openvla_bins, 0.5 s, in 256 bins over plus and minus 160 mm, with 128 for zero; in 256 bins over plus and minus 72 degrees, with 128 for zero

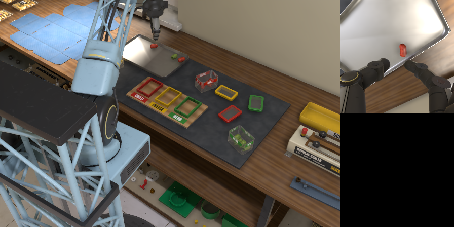R -73 -380 1822, 1 73 68, -21 -66 72, 28, tips 0 -27 176, 30 124 157, 0 24 178, -30 125 157. Base. Camera 1119, 0 -71 -70

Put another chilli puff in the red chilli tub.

123 135 147 128 129 129 46 128 128 128 128 128 128 128 128 128 128 128 128 128 128 128
